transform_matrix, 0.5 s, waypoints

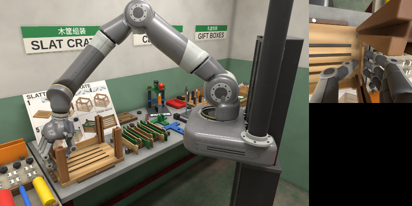R 648 229 60, 11 17 -98, 51 84 21, 18, tips 0 -21 175, 30 20 178, 0 20 178, -30 20 177. Base. Camera 54 801 570, 29 -89 -34, -95 -31 0
matrix: -0.855 0.507 0.114 0.648 0.519 0.837 0.172 0.229 -0.008 0.206 -0.979 0.060; gripper: 0.018; thumb: 0.000 -0.021 0.175; index: 0.030 0.020 0.178; middle: 0.000 0.020 0.178; ring: -0.030 0.020 0.177
base: 0.000 0.000 0.000

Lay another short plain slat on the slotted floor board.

matrix: -0.855 0.505 0.119 0.622 0.519 0.835 0.183 0.185 -0.007 0.218 -0.976 0.105; gripper: 0.011; thumb: 0.000 -0.018 0.175; index: 0.030 0.016 0.177; middle: 0.000 0.017 0.177; ring: -0.030 0.017 0.177
